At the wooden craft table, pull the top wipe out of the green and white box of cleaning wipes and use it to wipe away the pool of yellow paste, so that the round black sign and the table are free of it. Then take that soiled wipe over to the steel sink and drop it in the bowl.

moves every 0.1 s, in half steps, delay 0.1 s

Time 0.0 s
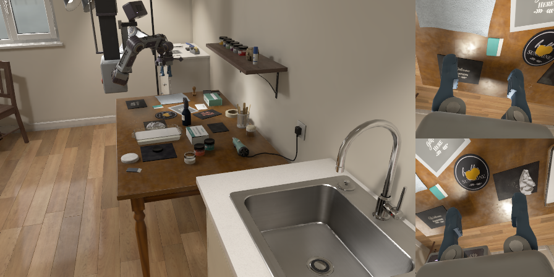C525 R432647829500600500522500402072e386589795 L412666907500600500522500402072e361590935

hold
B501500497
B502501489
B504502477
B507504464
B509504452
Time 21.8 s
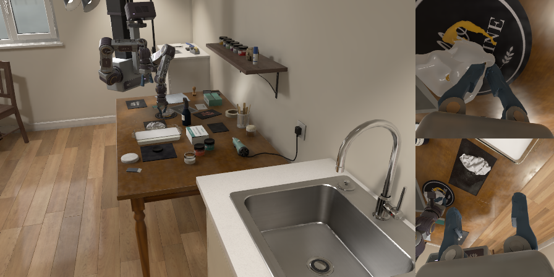C525 R402648775500600500446500416072e345589783 L414724845500600500402500478002e429614866

L484502492
L488502486
L494502482
L502502480
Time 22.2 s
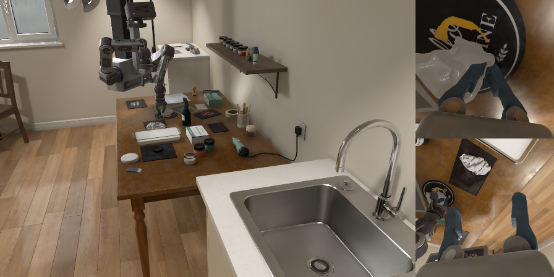C525 R402648775500600500446500416072e346589783 L412724844500600500402500478002e428614865

L510502482
L518502488
L522502496
L522502506
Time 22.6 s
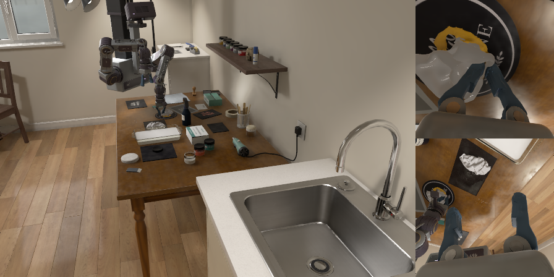C525 R402648775500600500446500416072e345589783 L412724841500600500402500478002e428615864

L520502516
L512502522
L502502528
L492502526
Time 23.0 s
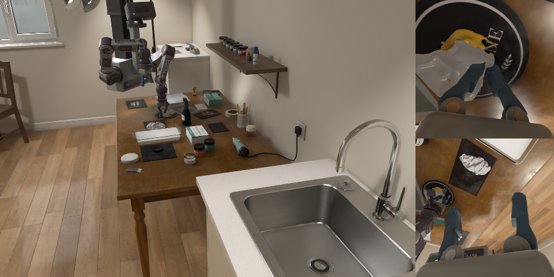C525 R402647775500600500446500416072e345589783 L415724843500600500402500478002e429614866

L482502522
L474502512
L468502502
L470502490
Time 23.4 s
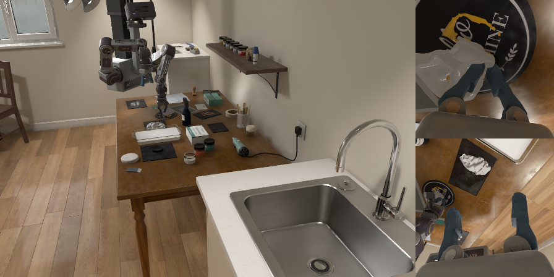C525 R402647775500600500446500416072e345589783 L414724846500600500402500478002e429614866

L474502480
L488502472
L498502466
L512502468
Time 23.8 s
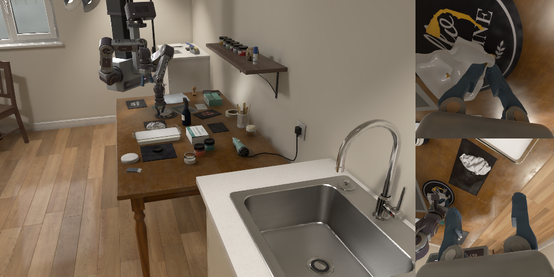C525 R402648775500600500446500416072e346589783 L410724844500600500402500478002e427614864

L524502474
L534502488
L538502502
L534502518
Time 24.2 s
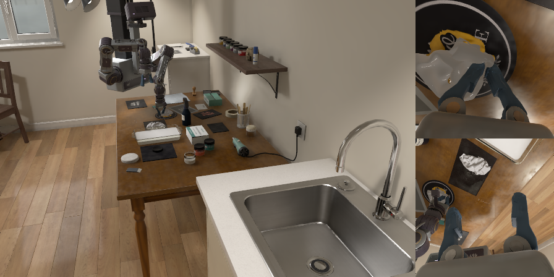C525 R402648775500600500446500416072e345589783 L413724840500600500402500478002e427615864

L524502530
L510502538
L496502542
L480502536
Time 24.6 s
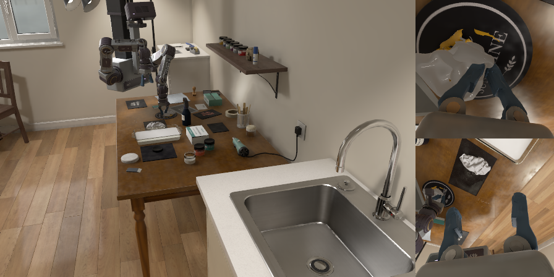C525 R402647775500600500446500416072e345589783 L417724843500600500402500478002e430614866

L466502528
L458502510
L454502494
L462502476
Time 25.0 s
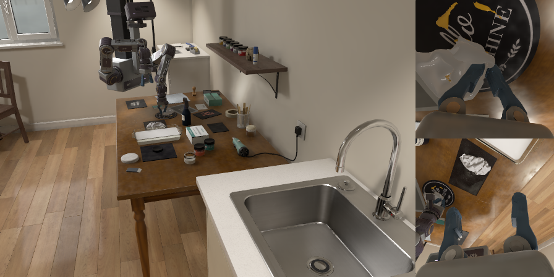C525 R402647775500600500446500416072e345589783 L413724848500600500402500478002e429613866

L470502464
L482502468
hold
hold
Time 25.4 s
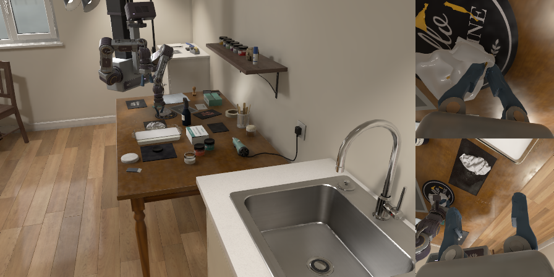C525 R402648775500600500446500416072e346589783 L409724844500600500402500478002e426614863

hold
hold
L498502498
hold
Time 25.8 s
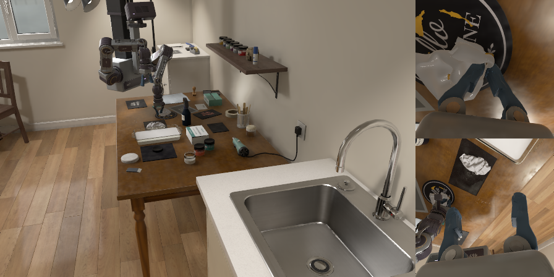C525 R402648775500600500447500416072e345589783 L408724843500600500402500478002e425614863

hold
hold
hold
hold
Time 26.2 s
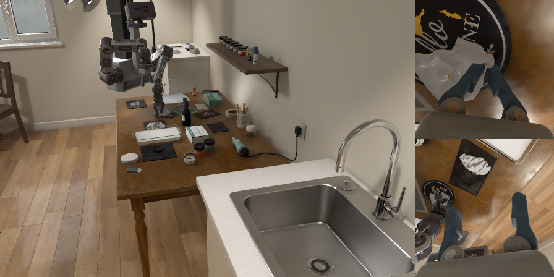C525 R402648775500600500446500416072e345589783 L408724842500600500402500478002e425614863

hold
hold
hold
hold
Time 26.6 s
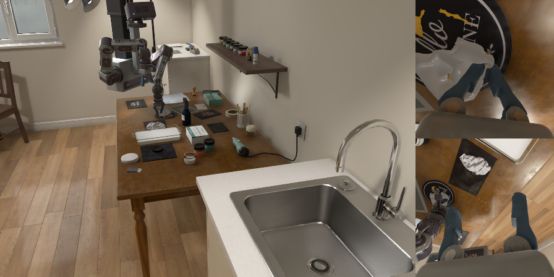C525 R402648775500600500446500416072e345589783 L408724842500600500402500478002e425614863

hold
hold
hold
hold
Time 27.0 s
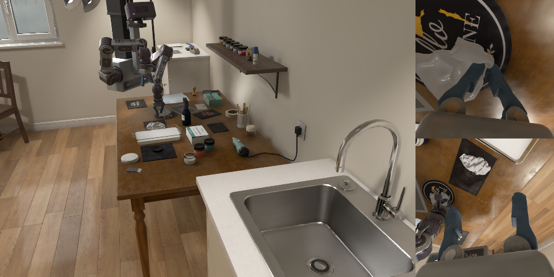C525 R402647775500600500446500416072e345589783 L408724842500600500402500478002e425614863

hold
hold
hold
hold
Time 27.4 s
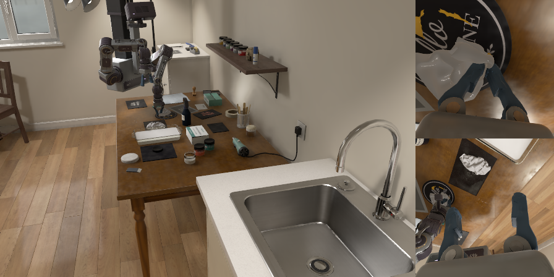C525 R402647775500600500446500416072e345589783 L408724842500600500402500478002e425614863

hold
hold
hold
hold
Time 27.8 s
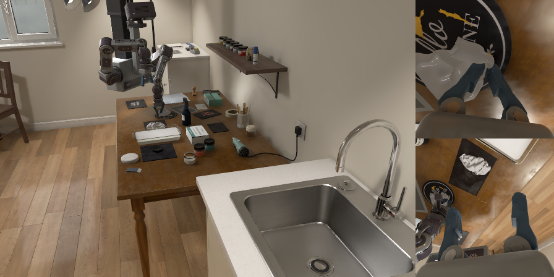C525 R402647775500600500446500416072e345589783 L408724842500600500402500478002e425614863

hold
hold
hold
hold
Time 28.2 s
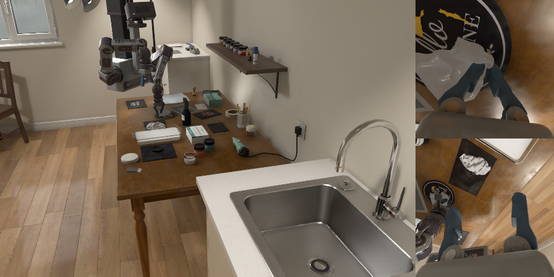C525 R402647775500600500446500416072e345589783 L408724842500600500402500478002e425614863

hold
hold
hold
hold
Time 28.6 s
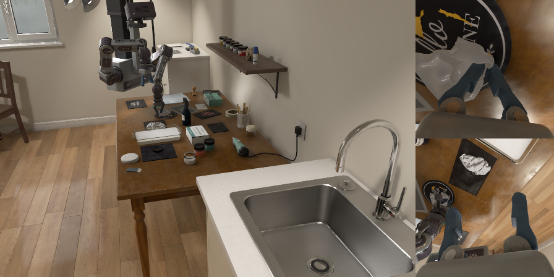C525 R402647775500600500446500416072e345589783 L408724842500600500402500478002e425614863

hold
hold
hold
hold
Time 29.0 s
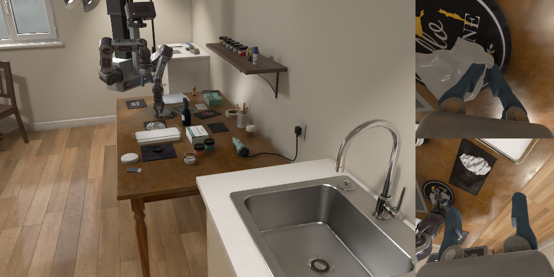C525 R402647775500600500446500416072e345589783 L408724842500600500402500478002e425614863

hold
hold
L504480502e512490516
L510458502e522476532
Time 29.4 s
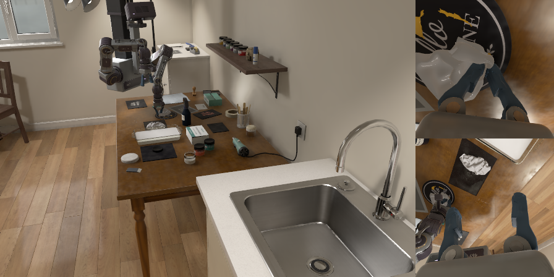C525 R402647775500600500446500416072e345589783 L408724842500600500402500478002e425614863

L522430504e523454552
L532410506e517436568
L542398506e511428578
L548394506
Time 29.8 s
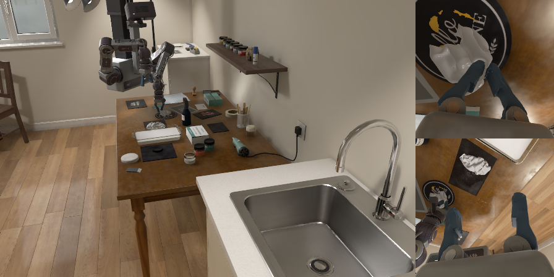C525 R402647775500600500447500416072e345589783 L411716843500600500402500478002e428609869

L558396503
L566400501
L572404497
L578410491
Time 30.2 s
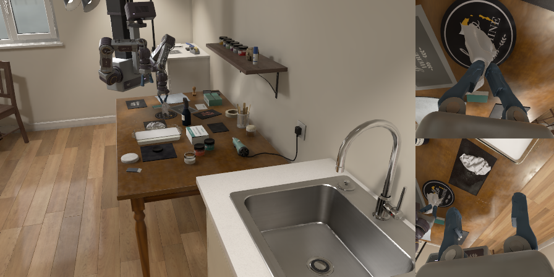C525 R402647775500600500446500416072e345589783 L418700843500600500402500478002e429599882

L574422487
L564438487
L544458490
hold
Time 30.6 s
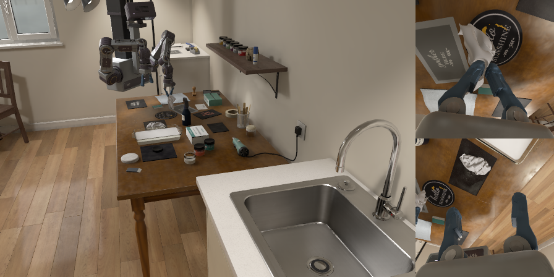C525 R402648775500600500446500416072e345589783 L429687842500600500402500478002e428594890

hold
hold
hold
hold
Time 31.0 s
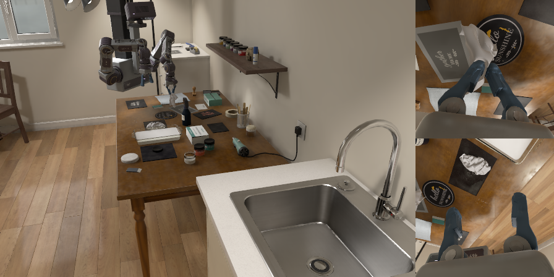C525 R402647775500600500446500416072e345589783 L432685841500600500402500478002e427593891

hold
hold
hold
hold
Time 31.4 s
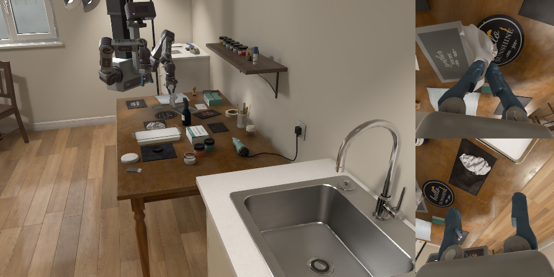C525 R402647775500600500446500416072e345589783 L433685841500600500402500478002e427593891

hold
hold
hold
hold
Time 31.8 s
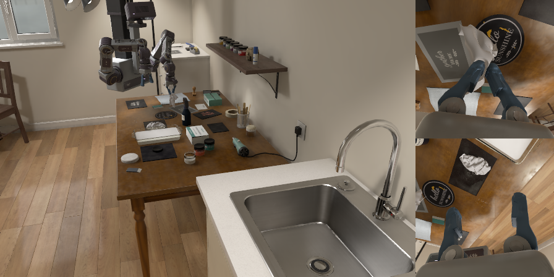C525 R402647775500600500446500416072e345589783 L432685841500600500402500478002e427593891

hold
hold
hold
hold
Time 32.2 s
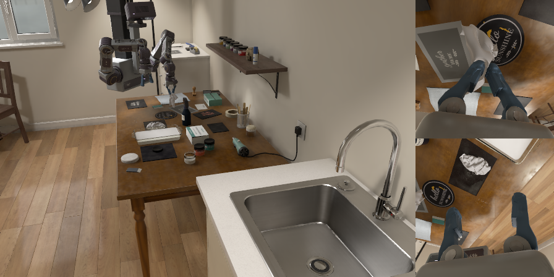C525 R402648775500600500446500416072e345589783 L432685841500600500402500478002e427593891

hold
hold
hold
hold
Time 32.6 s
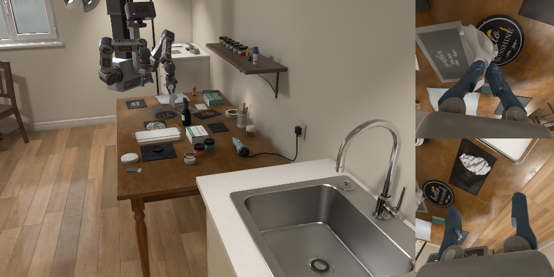C525 R402648775500600500446500416072e345589783 L432685841500600500402500478002e427593891

hold
hold
hold
hold
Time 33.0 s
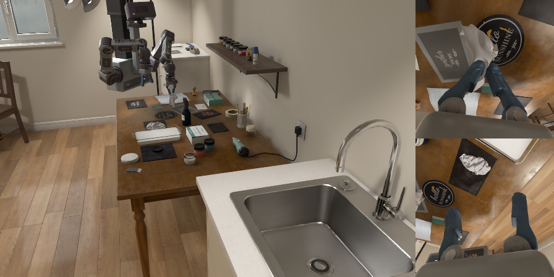C525 R402648775500600500446500416072e345589783 L432685841500600500402500478002e427593891

hold
hold
hold
hold
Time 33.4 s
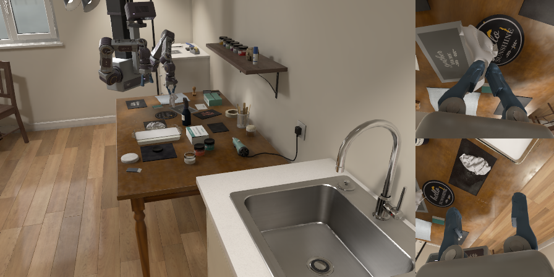C525 R402648775500600500446500416072e345589783 L432685841500600500402500478002e427593891

hold
hold
hold
hold
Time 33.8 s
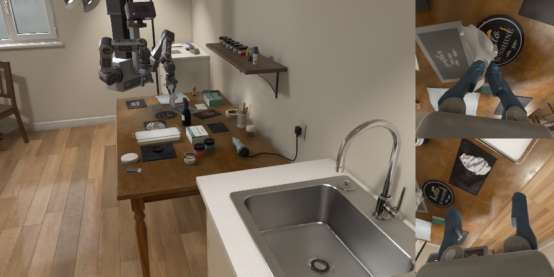C525 R402648775500600500446500416072e345589783 L432685841500600500402500478002e427593891

hold
hold
hold
hold
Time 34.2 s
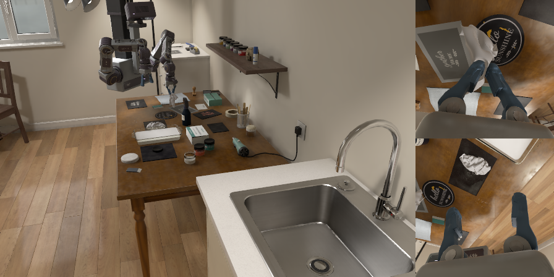C525 R402648775500600500446500416072e345589783 L432685841500600500402500478002e427593891

hold
hold
hold
hold
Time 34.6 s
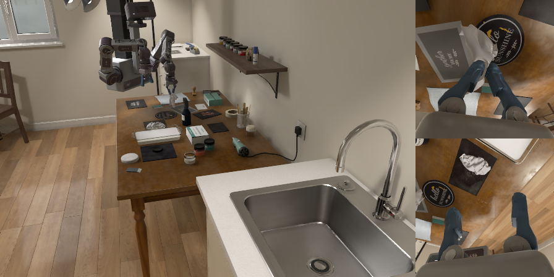C525 R402648775500600500446500416072e345589783 L432685841500600500402500478002e427593891

hold
hold
hold
hold
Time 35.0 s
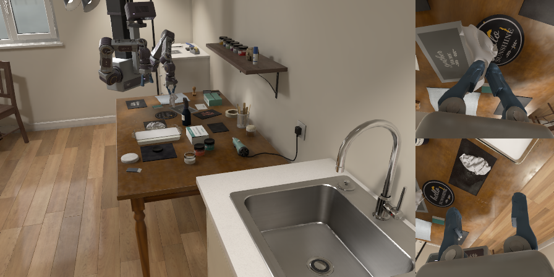C525 R402648775500600500446500416072e345589783 L432685841500600500402500478002e427593891

hold
hold
hold
hold
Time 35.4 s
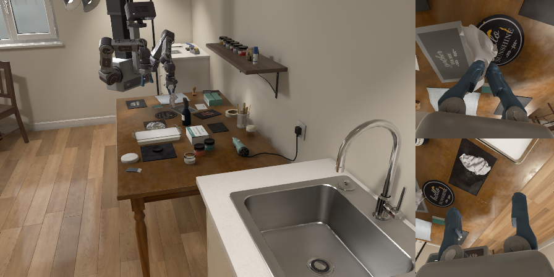C525 R402648775500600500446500416072e345589783 L432685841500600500402500478002e427593891

hold
L496524492
L490548484
L482580474500502500500
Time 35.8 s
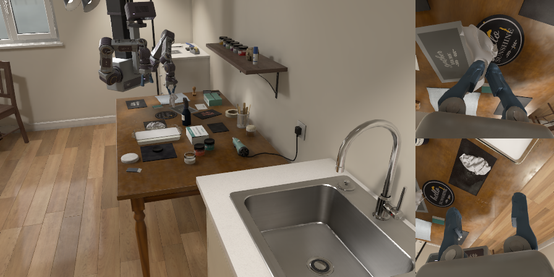C525 R402648775500600500446500416072e345589783 L432685841500600500402500478002e428593890

L472602466
L460616466
L450622468
L446624475
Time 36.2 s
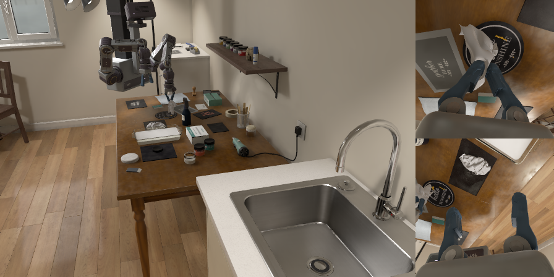C525 R402647775500600500446500416072e346589783 L429698837500600501402500479002e430600880

L446622479
L456602484
L468578490
L482548496
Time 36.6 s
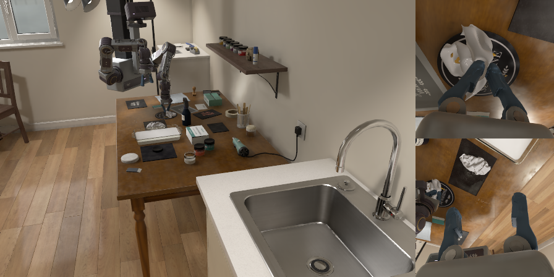C525 R402647775500600500446500416072e346589783 L422717833500600501402500479002e430613868

L492524498500500500500
hold
hold
hold
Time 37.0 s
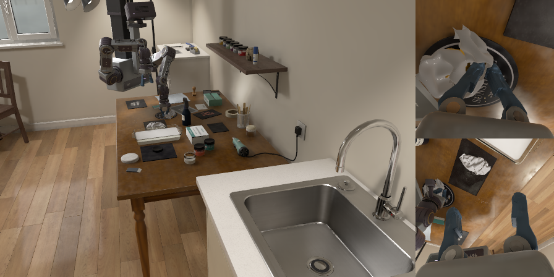C525 R402648775500600500446500416072e345589783 L419722833500600500402500479002e430617864

hold
hold
hold
hold
